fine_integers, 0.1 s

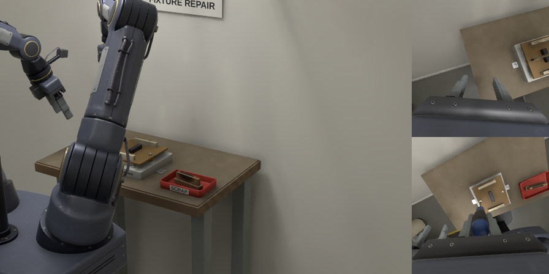R 476 54 207, 0 0 -100, -33 -95 0, 29. L 461 245 119, 39 -16 -91, -37 -93 0, 58. Base. Camera -914 -1062 769, 80 48 -37, 52 -86 0
47601,5361,20713,-30973,5183,-43,2896,46098,24512,11910,29344,-5638,6512,5832,0,0,0

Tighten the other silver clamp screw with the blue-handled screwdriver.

47525,5303,20244,-28754,12660,-38,0,46127,24513,11915,29344,-5638,6508,5832,-13,1,-3
